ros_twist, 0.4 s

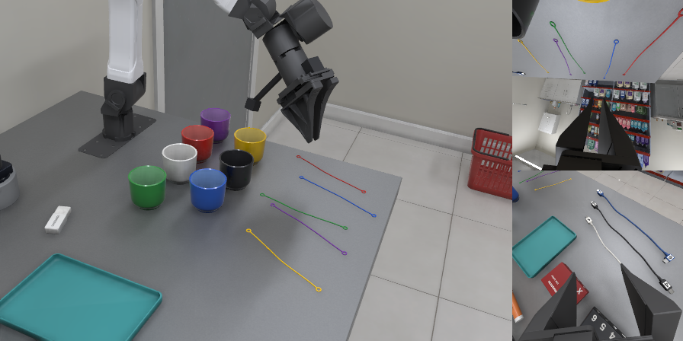R 339 -356 120, 48 50 -72, 77 -63 8, 75. L 476 315 108, 68 -32 -66, 41 91 -1, 15. Camera 681 -534 569, -29 79 -53, 92 38 8

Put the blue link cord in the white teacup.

right_twist: {linear: {x: 0.000, y: 0.000, z: 0.000}, angular: {x: 0.00, y: 0.00, z: 0.00}}
right_gripper: {position: 0.075}
left_twist: {linear: {x: 0.167, y: -0.003, z: -0.065}, angular: {x: 0.08, y: 0.03, z: -0.39}}
left_gripper: {position: 0.015}
